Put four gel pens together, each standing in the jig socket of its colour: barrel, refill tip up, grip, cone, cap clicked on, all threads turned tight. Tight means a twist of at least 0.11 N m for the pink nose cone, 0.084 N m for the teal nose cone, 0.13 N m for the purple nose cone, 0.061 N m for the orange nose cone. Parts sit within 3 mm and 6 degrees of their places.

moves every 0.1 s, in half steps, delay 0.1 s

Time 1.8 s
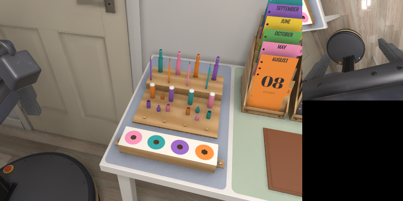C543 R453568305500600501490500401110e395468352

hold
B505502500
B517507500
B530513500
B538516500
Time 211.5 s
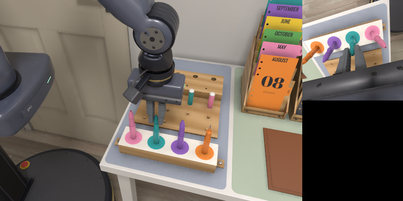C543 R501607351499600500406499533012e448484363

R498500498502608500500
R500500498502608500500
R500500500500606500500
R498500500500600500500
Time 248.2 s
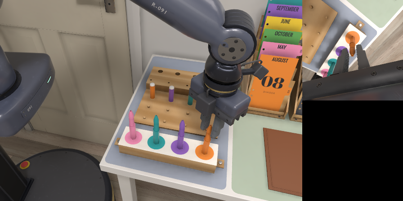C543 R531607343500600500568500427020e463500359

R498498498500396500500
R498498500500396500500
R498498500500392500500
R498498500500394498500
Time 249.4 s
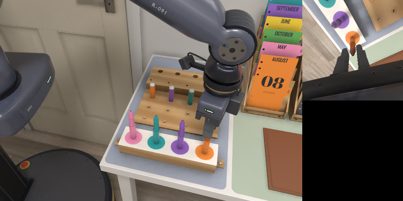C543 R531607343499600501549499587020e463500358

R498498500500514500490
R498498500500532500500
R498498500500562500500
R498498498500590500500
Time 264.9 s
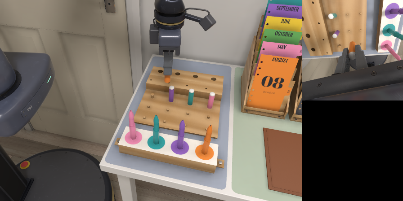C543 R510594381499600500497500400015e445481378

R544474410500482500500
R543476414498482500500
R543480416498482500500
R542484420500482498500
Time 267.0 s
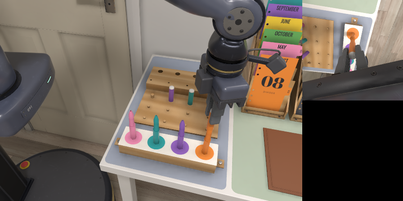C543 R531597343499600501511501401015e460496360

R498508500500590498500
R498508500500588500500
R498510498500580500500
R498512498500568500500
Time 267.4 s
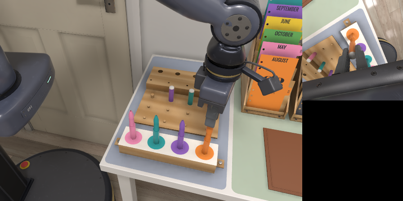C543 R531599343500600500448500415015e460496359

R498518500500544500500
R498524500500522500500
R498524500500510500500
R498520500
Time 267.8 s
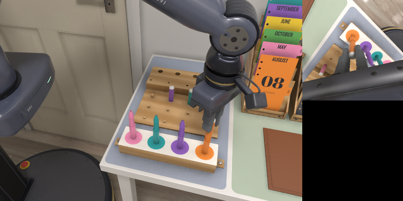C543 R531604343500600500425500433015e462498359

R498520500
R498518500
R496520499
R496524499
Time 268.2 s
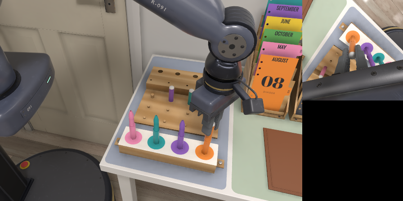C543 R531606343500600500425500434015e463500359

R496524501
hold
R496514501
R496502501
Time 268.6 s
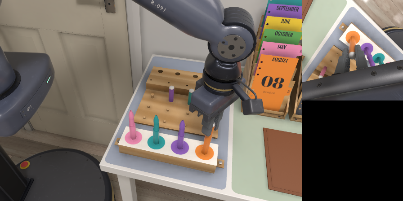C543 R531607343500600500425500434015e463500359

R496496501
R496488501
R498486500
R498490500
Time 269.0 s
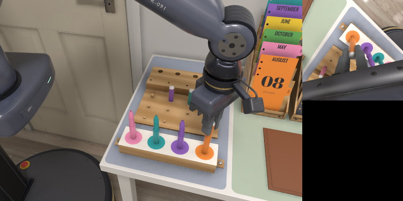C543 R531605343500600500425500434015e463499359

hold
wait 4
R496502501
R496506501
R498508500
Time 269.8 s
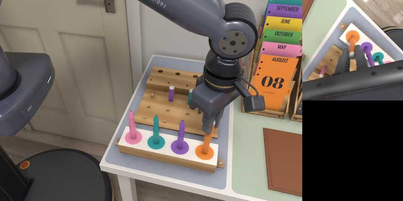C543 R531605343500600500425500434015e462499359

R498506500500500502510
hold
hold
R498498498
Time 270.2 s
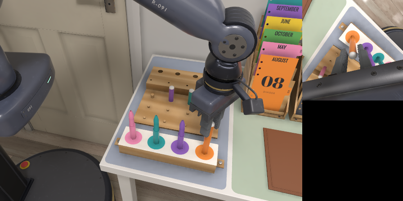C543 R531607343499600500425499434025e463500359

hold
hold
hold
R498482500
R498460500
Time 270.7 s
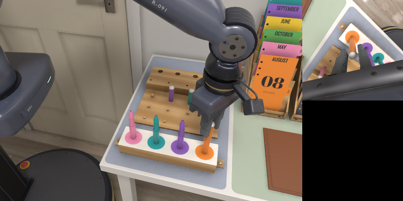C543 R531607343499600500425499434025e463500359

R496434503500494498500
R496416511500488500500
R488422536500484500500
R480444562500482500500
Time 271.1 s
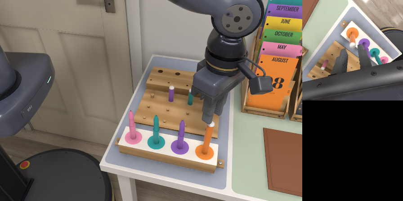C543 R531593344500600500428500431025e458494361

R472484579500480500500
R470520590500478500500
R472542590500478500500
R473548585502480500500
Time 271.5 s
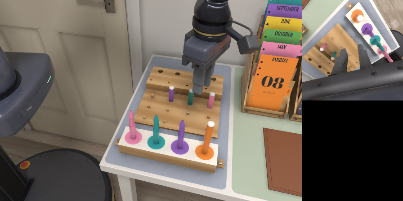C543 R525589360500600500439500420025e453487369

R471552588502480502500
R471550586500480500500
R473550583500480500500
R474548577500480500500
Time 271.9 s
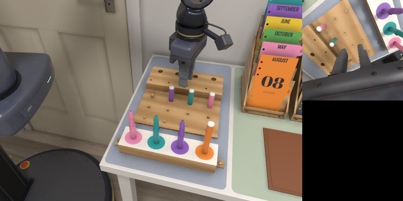C543 R520600379500600500452500412025e454488377

R478546566502478500500
R480542554502480500500
R484538539500482500500
R490534528500486500500
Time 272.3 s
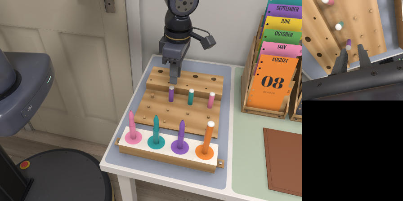C543 R515611394500600500467500406025e457491385

R496526513502492500500
R496518503
R498508498
hold
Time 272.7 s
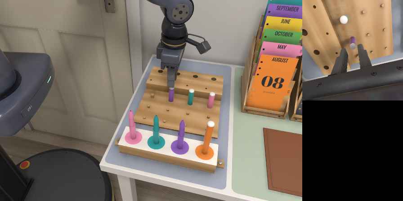C543 R514617398500600500473500404025e459494388

hold
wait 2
R498512498
R498526498
R500534498
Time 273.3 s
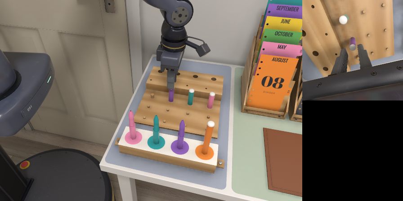C543 R513619398499600500473500404025e460495388

R500534498
R498528498
R498518500
R498508500
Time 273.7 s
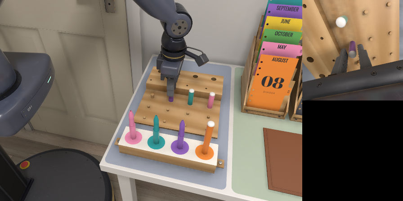C543 R513626398499600500473500404025e463499388

hold
hold
R500498498500500500475
hold
hold
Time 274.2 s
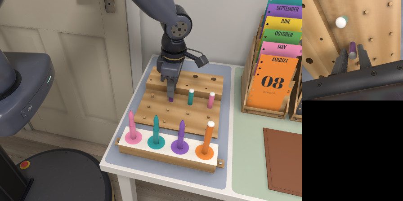C543 R514627398499600500473500404020e464500389

hold
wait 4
R498482498
R498462498500498500500
R497438496500494500500
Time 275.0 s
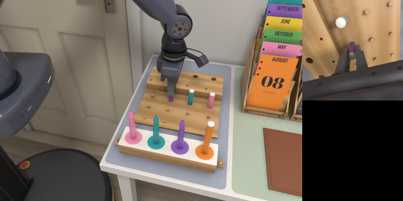C543 R514626398499600500473500404015e463499389

R498418490500488500500
R498406476500484500500
R500410462500482500500
R501418443500480500500
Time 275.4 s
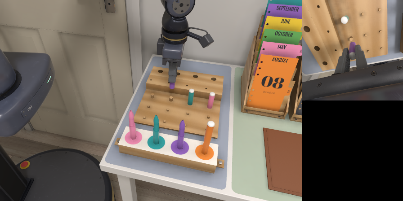C543 R514609396500600500481500402015e455490386

R501430429500480500500
R501442417500480500500
R502452411498480500500
R501458407498478500500
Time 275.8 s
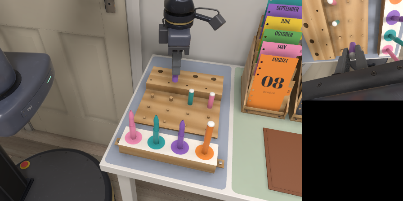C543 R515594381500600501496501400015e448483378

R501462407500478500500
R502470409500480500500
R502478413498480500500
R502496423498480500500
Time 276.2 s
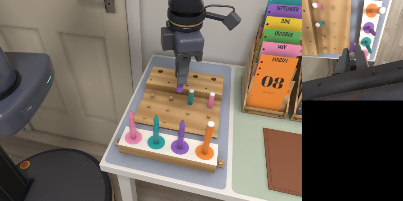C543 R516586361500600501513501401015e445481369

R502514439500480500500
R500528462500484500500
R499532482500488500500
R499528494498492500500
